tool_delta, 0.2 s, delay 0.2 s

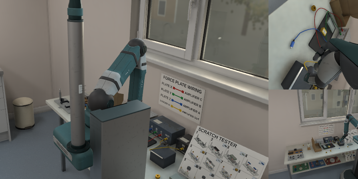R 102 853 1387, 57 81 -14, -32 37 87, 11, tips 18 29 106, 18 66 108, 6 44 74. Base. Camera 1012, 2 36 93, 100 -6 0

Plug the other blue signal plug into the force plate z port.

R506514501504499467500t500500500i500500500m500500499 B500500500
